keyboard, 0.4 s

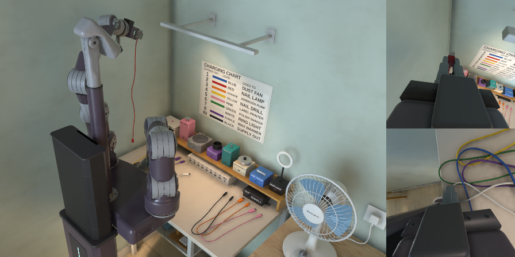R -259 1134 1396, -55 77 31, 66 18 73, 0. L -226 484 1616, 40 43 81, 87 10 -48, 15. Base. Camera 1154, 2 51 86, 100 -4 0

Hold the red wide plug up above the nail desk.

L> r2 x15
